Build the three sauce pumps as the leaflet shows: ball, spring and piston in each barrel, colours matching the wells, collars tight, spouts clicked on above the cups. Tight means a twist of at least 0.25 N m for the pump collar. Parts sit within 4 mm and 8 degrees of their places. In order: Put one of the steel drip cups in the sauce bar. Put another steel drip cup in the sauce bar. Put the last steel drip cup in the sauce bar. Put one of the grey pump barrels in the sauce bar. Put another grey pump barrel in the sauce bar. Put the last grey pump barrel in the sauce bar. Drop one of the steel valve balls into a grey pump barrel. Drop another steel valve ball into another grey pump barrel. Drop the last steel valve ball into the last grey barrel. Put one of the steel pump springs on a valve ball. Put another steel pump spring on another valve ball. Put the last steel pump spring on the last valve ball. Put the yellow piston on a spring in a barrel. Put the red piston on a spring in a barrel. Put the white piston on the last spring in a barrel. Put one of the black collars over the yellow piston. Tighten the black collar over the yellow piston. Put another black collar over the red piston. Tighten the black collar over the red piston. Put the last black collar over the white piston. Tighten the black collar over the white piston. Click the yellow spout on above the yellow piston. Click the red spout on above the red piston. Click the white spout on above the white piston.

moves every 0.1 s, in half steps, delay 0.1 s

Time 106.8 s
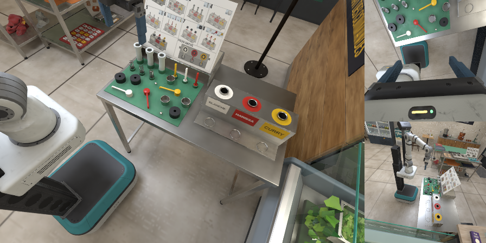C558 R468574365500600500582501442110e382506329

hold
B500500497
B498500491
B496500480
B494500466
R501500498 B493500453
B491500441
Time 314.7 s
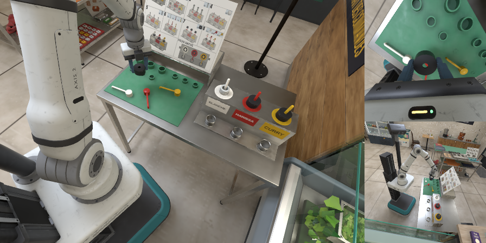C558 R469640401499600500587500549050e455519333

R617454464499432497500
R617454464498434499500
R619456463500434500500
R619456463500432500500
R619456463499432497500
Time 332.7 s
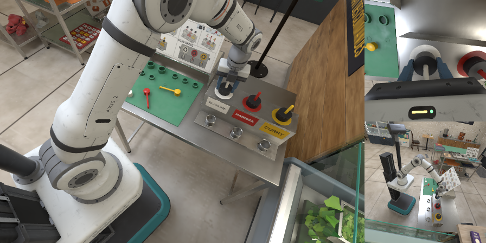C558 R556636375500600500589500453050e493529325

R496500498500620500500
R494500500500620500500
R494500500500618500500
R494500500500618500500
R493500501501620498500
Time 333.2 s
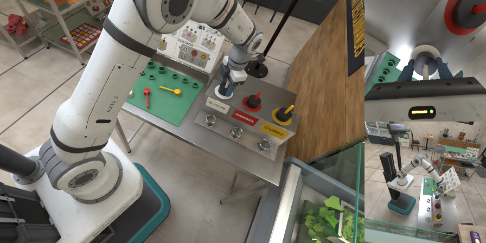C558 R557636375500600500506500400050e494529325

R493500501501620498500
R495500502501620498500
R494500504502620501500
R494500504502620501500
R494500504503618499500
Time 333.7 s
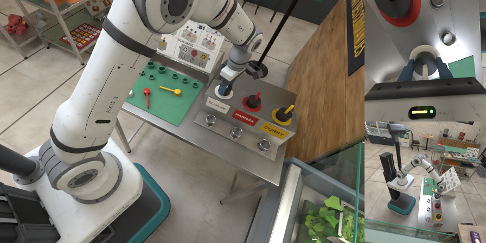C558 R556636374500600500417500445050e494529325

R496500505501618498500
R496500505501620498500
R498500506501620498500
R498500506501604498500
R498500506501582498500
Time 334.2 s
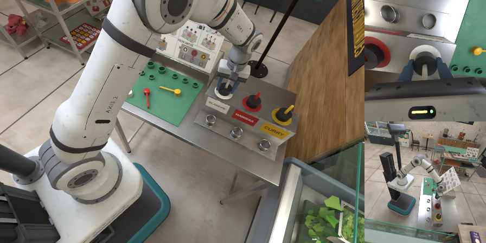C558 R556636374499600500409499540050e494529325

R500500506501552498500
R500500506501524498500
hold
hold
R499500502500500500500
hold
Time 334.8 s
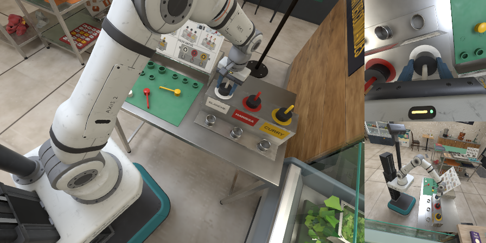C558 R556636374499600500421499561050e494529325

hold
hold
R500500500500500500500
hold
hold
hold
R500500500500500500511
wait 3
R500500500500498500500
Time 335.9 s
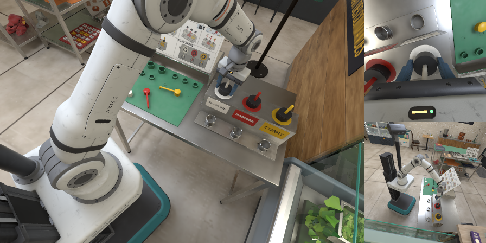C558 R556636374499600500421499562061e494529324

R499500502501482498500
R500500504501458498500
R498498504501428498500
R499498502500402500500
R500500500500386500500
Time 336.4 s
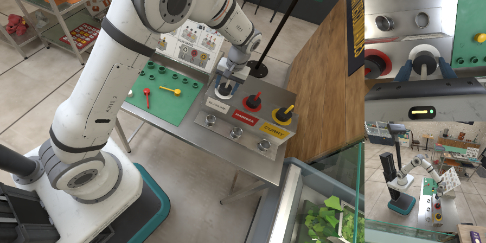C558 R556636375500600500405500530061e493529325

R500500500500382500500
R500500500500380500500
R500498500500380500500
R500500500498380499500
R500500500498382499500
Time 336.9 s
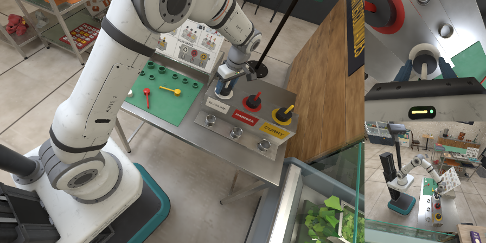C558 R556636375500600501425500434061e493529325

R500500500500382500500
R500500500500380500500
R501500498500380500500
R500500500498380499500
R500498500497382501500
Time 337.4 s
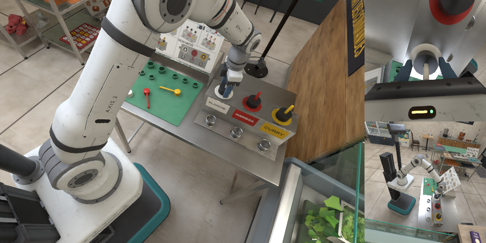C558 R556636375500600501518501402061e493529325

R500498500499382502500
R500500500500380500500
R499500497500380500500
R498500499500380500500
R500500500500382500500
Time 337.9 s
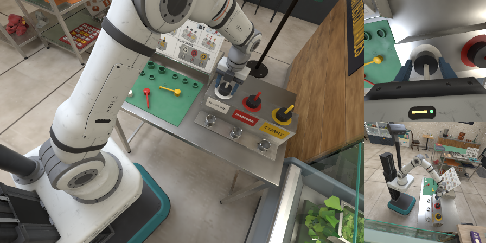C558 R556636375500600500594500466061e493529325

R500500500500382500500
R500498500498382499500
R500498500500396500500
R500500500500420500460
R500500500500452500460
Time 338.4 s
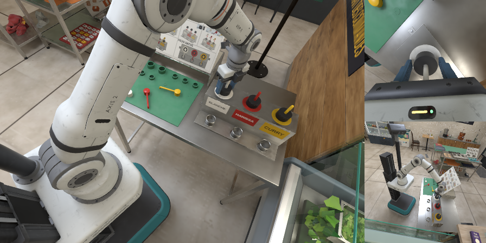C558 R556636375500600500582500558061e494529325

R500500500500478500460
R500500500500496500460
R500500500500500500490
R500500500500502500490
R500500500500502500490
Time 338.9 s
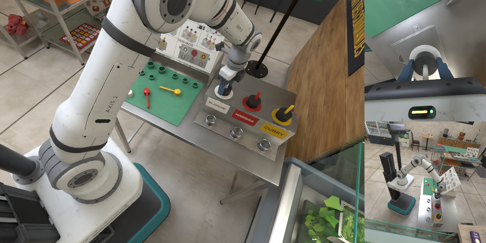C558 R556636375500600500572500569051e494529325

R500500500500516500500
R500500500500538500500
R500500500500568500500
R500500500500596500500
R498500499500610500500
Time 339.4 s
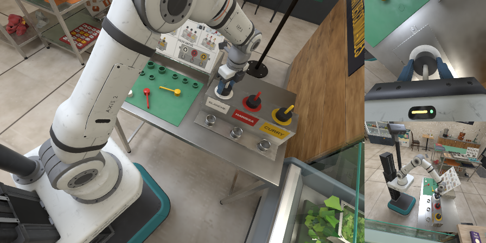C558 R556636375500600500591500542051e494529325

R498500499500616500500
R498500499500616500500
R496500498500616500500
R496500498501616498500
R496500498501616498500
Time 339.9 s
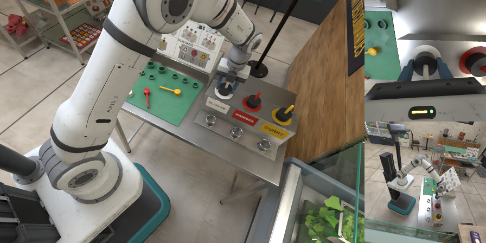C558 R556636375500600500584500446051e494529325

R496500500500616500500
R494500500500614500500
R494500500500616500500
R493500501500616500500
R493500501500616500500
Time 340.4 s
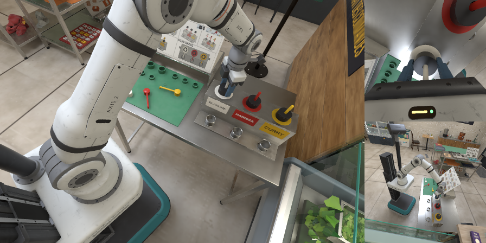C558 R557636375500600500500500400051e494529325

R493500501500616500500
R494500504502616501500
R494500504502614501500
R494500504502598501500
R496500505502578501500
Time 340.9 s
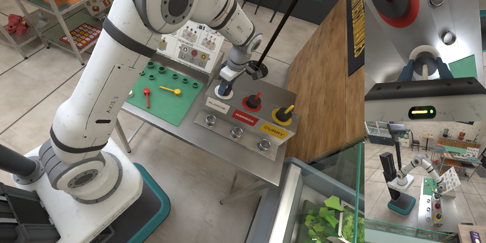C558 R556637374500600500416500445051e494529325

R496500505503564499500
R496500505503560499500
R496500505501556498500
R498500506501550498500
R498500506501542498500
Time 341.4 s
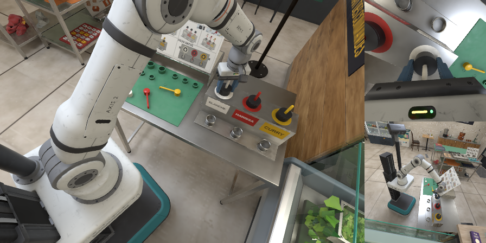C558 R556637374500600500400500497051e494529325

R498498506501534498500
R498498506501526498500
R498498506501520498500
R498498506501514498500
hold
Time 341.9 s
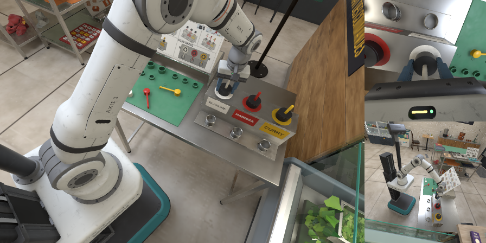C558 R556637374499600500402499521051e494529325

hold
R499500502500500500500
hold
hold
hold
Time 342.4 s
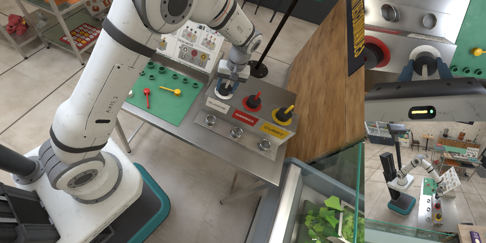C558 R556637374499600500403499523051e494529325

hold
R500500500
hold
hold
hold
R500500500500500500512
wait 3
R499490502
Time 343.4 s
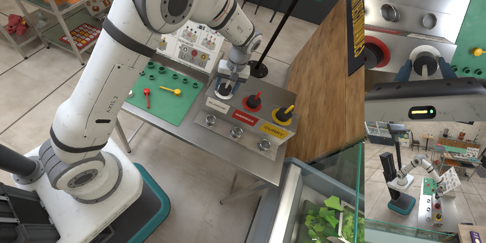C558 R556637374499600500403499523063e494529325

R498470504501500498500
R497452507
R492450514
R483462530500490500483
R467484553500466500500
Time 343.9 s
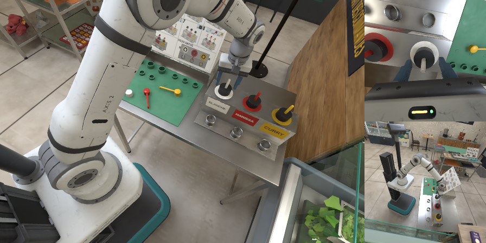C558 R555628377500600500403500522063e490527324

R451504571500438500500
R441524573499414502500
R436534564499398502500
R429540551500392500500
R423544539500392500500
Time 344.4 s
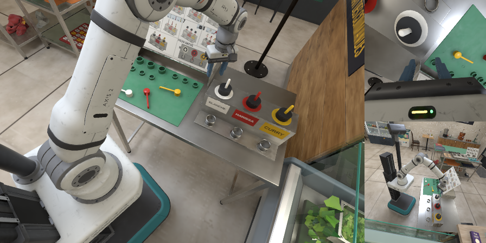C558 R542632393500600500409500458046e486529332

R418548524500392500500
R415554512499392502500
R409558499501392503500
R409562490502402501500
R415566480500426500500
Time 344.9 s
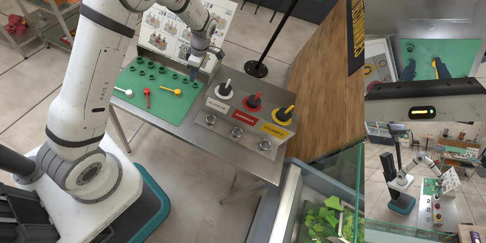C558 R520645396500600500480500402046e478528336

R430564480500456500500
R455554483500480500500
R478538491
hold
hold
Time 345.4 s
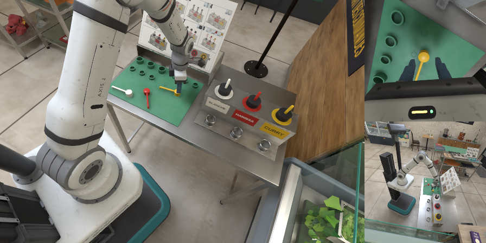C558 R508658392501600500508500400046e476529340

R500500500
R500500500
hold
R501508503
R501518507499500502500
R501532507
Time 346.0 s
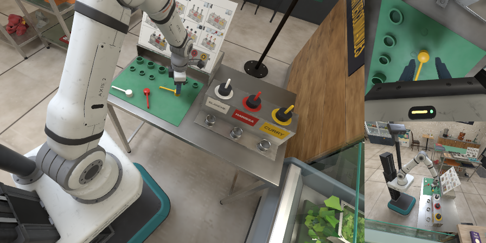C558 R508660393500600500508500400046e477530341

R500538504
R500536500
R500528500500500500460
R500518500500500500460
R500508500500500500460
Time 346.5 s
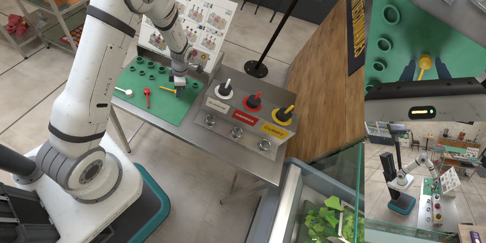C558 R508668394500600500508500400041e480535345

R500500500501500498464
hold
hold
R498498499
R500482500
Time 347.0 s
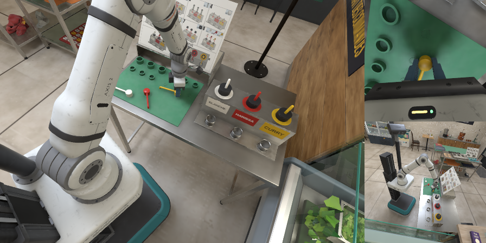C558 R508668394500600500508500400030e479534345

R501458498
R508428490
R517408479499498502500
R538402460499494502500
R556404443500488500500
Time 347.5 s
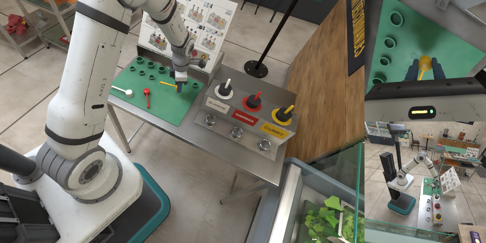C558 R510653391500600500509500400030e476525334

R573416429500478500500
R582424424500466500500
R592436424498456499500
R599442424498450499500
R604450426498446499500
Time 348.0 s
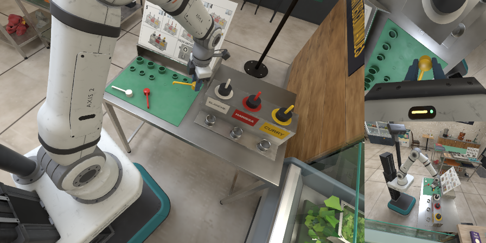C558 R530634373500600501535501406030e478519318

R609454431498446499500
R613458437498444499500
R615462442498444499500
R620466446498444499500
R624468452498444499500
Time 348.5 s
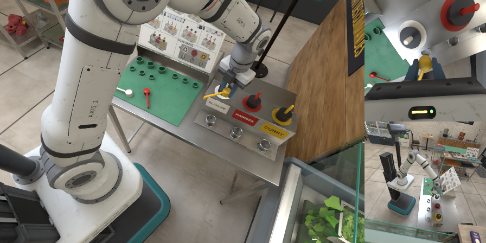C558 R558622357499600500574501433030e490522313

R627468460500442500500
R629470467501442498500
R631474472501446498500
R631478477499450497500
R624486484498462499500
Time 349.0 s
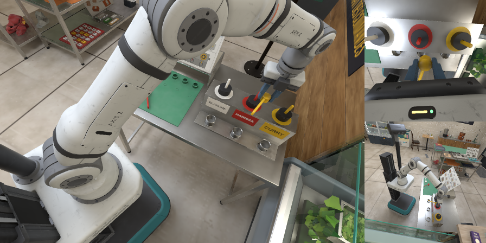C558 R590615349499600500597501476030e510536312

R610494492500476500500
R580504496501488498500
R551514497
R522512500
hold
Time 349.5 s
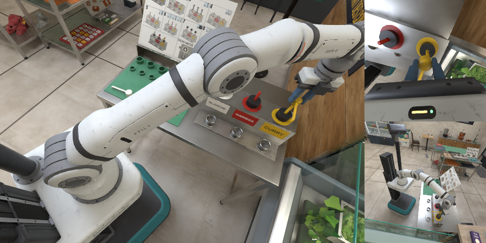C558 R611615347500600500600500492030e524555314

hold
hold
hold
R500508500
R500516500
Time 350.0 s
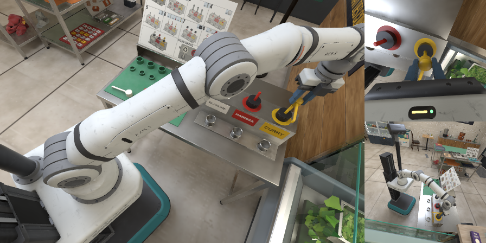C558 R612616347500600500600500492030e524554314

R500522500
R500522500
R500522500
R500522500
R500520500
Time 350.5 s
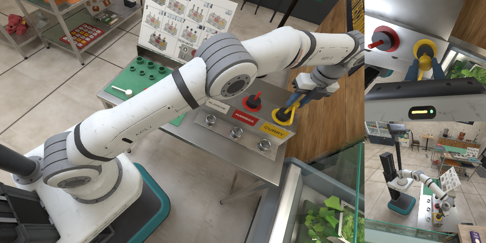C558 R612621347500600500600500491030e525555314

R500520500
R500522500
R500520500
R500510500498500504500
R500502500
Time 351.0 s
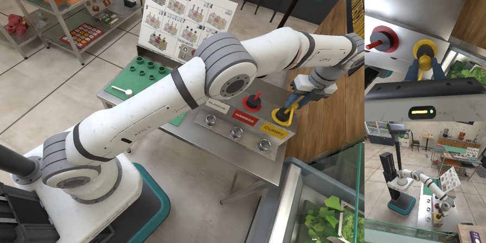C558 R612622347501600500600499491030e525555314

hold
hold
R499502497497500501514
hold
hold
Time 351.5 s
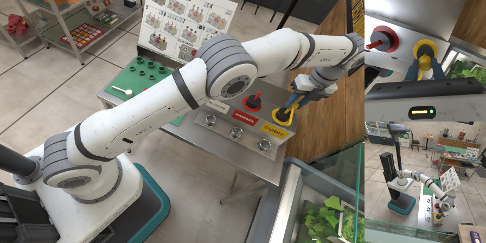C558 R612622347499600499600501491037e525556315

R498498499500500500500
R500494500
R500476500
R497456501
R488446504
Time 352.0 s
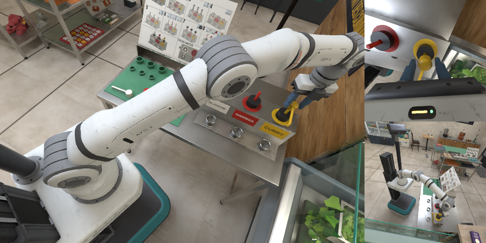C558 R612619347499600499600501491044e525555315

R470452509
R437470521
R402486533500502500503
R377502540
R370514541500504500500
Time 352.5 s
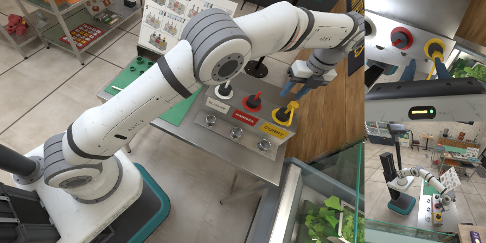C558 R597611352499600499600500491047e510538315

R369524543502504501500
R369528543502506501500
R368532542500506500500
R369534543500506500500
R371536544499506502500
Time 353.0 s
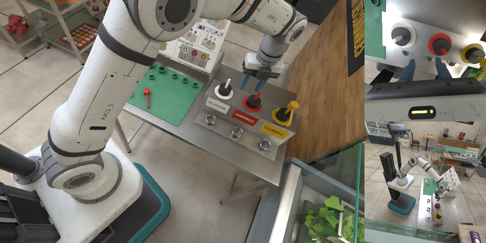C558 R564618362500600499599500486047e489523316

R372538542501506503500
R372540542
R372540542502504501500
R372542542500506500500
R372544542500506500500
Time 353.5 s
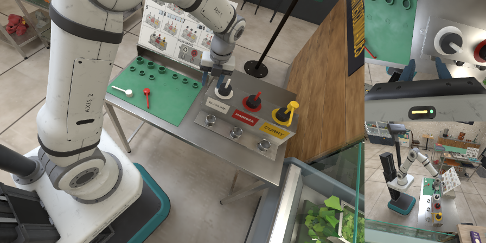C558 R532628372500600500598500482047e475517318

R374544543502506501500
R374544543
R375548541501504503500
R376550542501506503500
R378554542
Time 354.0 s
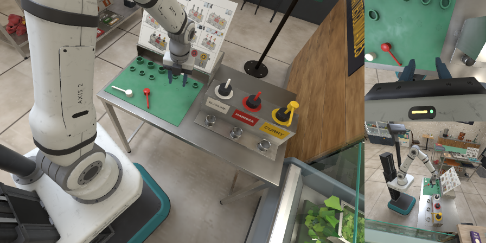C558 R500639382500600500597500477047e465517324

R381558541502504501500
R391562539
R409562531
R439554522
R466542514
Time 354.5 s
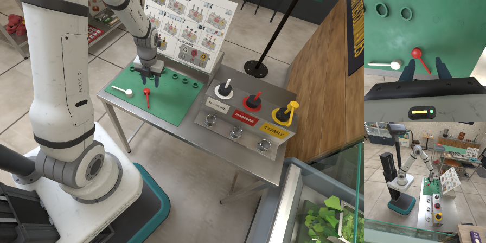C558 R473654391500600500597500474047e458522337

R487524505
hold
hold
R502500501
hold
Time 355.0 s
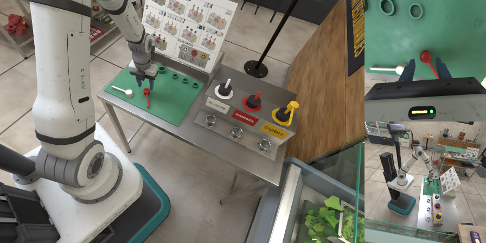C558 R470658392500600500597500475047e457523339

R500506500
R500516500
R500528500
R500538500
R500538500
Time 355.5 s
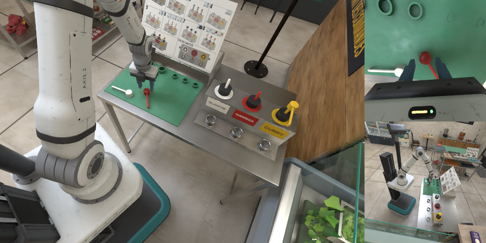C558 R470662392500600500597500475047e458526343

R498532499
R500520500500500500460
R501508498500500500460
R500502500500500500460
R500500500500500500465
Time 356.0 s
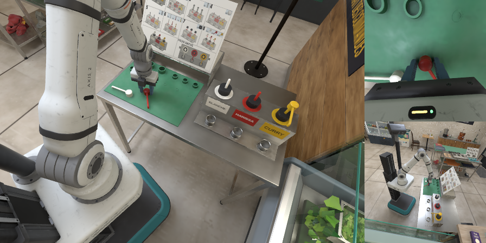C558 R470668392500600500597500474031e459529346

hold
hold
R500488500
R500468500
R508448492
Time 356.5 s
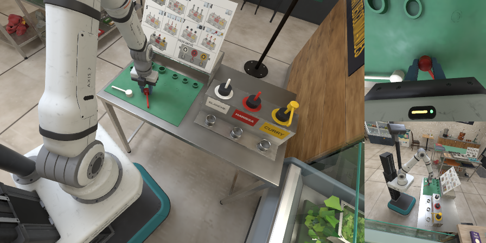C558 R470666392500600500597500474030e459527345

R520436482
R545434465500504500500
R572432448500508500500
R592434436498512499500
R604440433498516499500
